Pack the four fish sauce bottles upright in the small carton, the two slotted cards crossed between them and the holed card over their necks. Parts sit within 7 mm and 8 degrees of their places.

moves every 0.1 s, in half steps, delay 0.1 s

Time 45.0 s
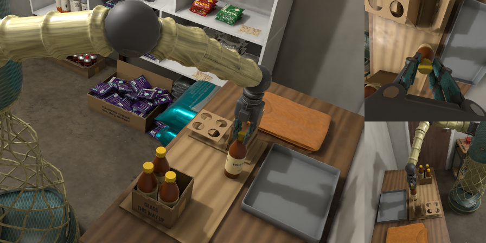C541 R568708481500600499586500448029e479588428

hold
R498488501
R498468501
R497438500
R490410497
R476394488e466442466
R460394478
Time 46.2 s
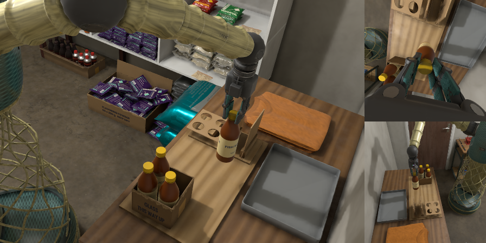C541 R549675469500600499586499448029e459564405

R409484441
R409490441e435486421
R408494442e433494423
R416496446e437498430
R428496455e444500440
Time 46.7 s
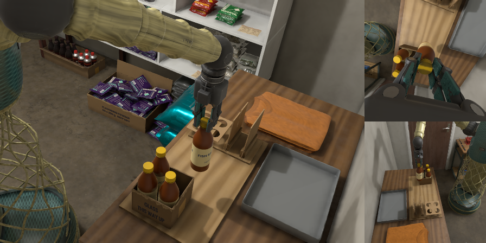C541 R525673453501600500586499448029e440560384

R446494468e458502459
R469496483
R486496495
R496494501
R497494500
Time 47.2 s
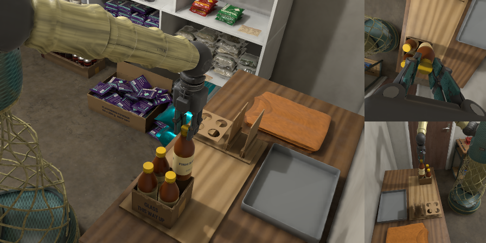C541 R516673447500600500586500448029e434560378

hold
hold
hold
hold
hold
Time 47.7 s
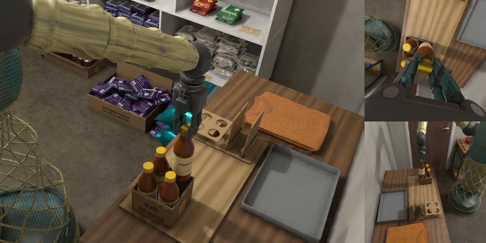C541 R515673446500600500586500448029e433561378

hold
R497492502
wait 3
R492506499
R489518496
R490528497498500501500
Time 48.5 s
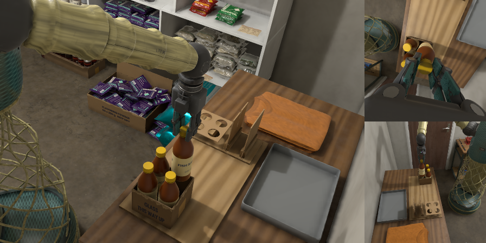C541 R514676446500600499586499448029e433561377

R497534502
R502550506498500501500e531518514
R502564506497500502500e539524518
R502578506e545526526
R502582506498500501500e546530528
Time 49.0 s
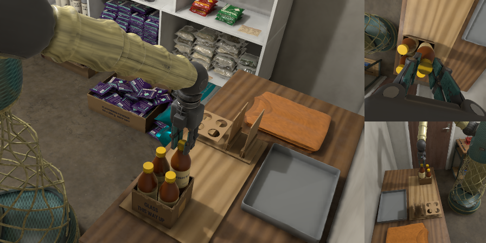C541 R515693447499600497586500448029e443566382

R501568504e537526522
R500548503e525522513
R498528501e516516508
R496514501e508508504
R497502502e503506500
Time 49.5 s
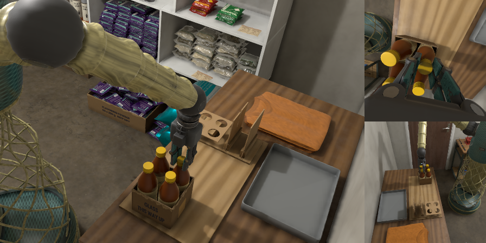C541 R515707447499600497586499448029e450571386

hold
hold
hold
R498494501500500500500
hold
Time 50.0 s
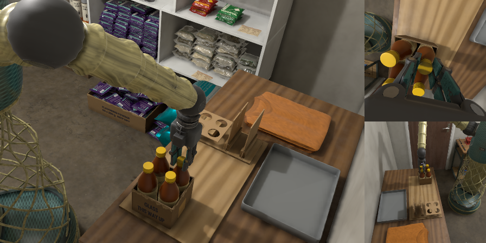C541 R515707447499600497586499448029e450571386

hold
hold
R498500501500500500528
hold
hold
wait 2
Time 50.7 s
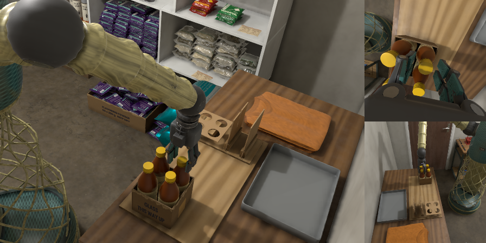C541 R515707447499600497586499448057e450571386

hold
R498492501
R498476501
R503468508
R515472523
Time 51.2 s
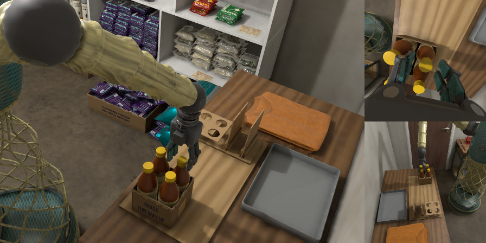C541 R515703447499600497586499448057e448569386

R531478544e523498530
R548486566
R560494578
R564496584501500502500
R564496587503500500500e552518571
